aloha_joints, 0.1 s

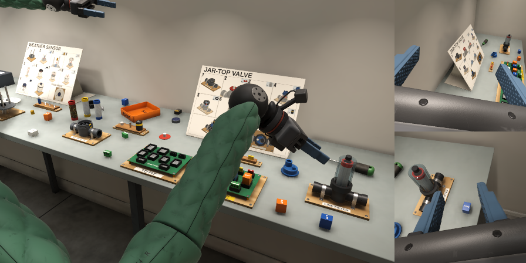R joints 19 62 -5 106 -164 85 54, 768 -737 222, 54 -64 -55, -72 -69 9, 48. L joints 120 64 -111 125 57 -10 -145, 745 154 481, 63 -76 -16, -77 -60 -21, 110. Torso joints 705. Base. Camera 137 -977 577, 62 64 -44, 72 -69 1
[2.091, 1.125, -1.933, 2.175, 1.002, -0.180, -2.539, 1.00, 0.337, 1.074, -0.092, 1.856, -2.858, 1.481, 0.944, 0.44, 0.705, 0.000, 0.000, 0.000]

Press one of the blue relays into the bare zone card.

[2.092, 1.126, -1.933, 2.177, 1.002, -0.181, -2.539, 1.00, 0.450, 1.094, -0.258, 1.749, -2.857, 1.513, 1.101, 0.44, 0.705, 0.000, 0.000, 0.000]
